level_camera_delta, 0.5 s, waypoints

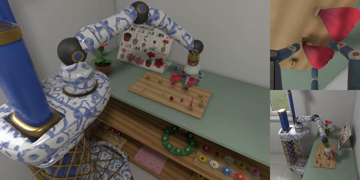R 336 592 861, 13 96 24, 51 -27 82, 82, tips 0 -48 146, 43 24 147, -43 24 147. Camera 669, 0 61 79, 100 0 0

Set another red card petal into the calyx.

R499473500500500500496t500500500i497500500m503500500
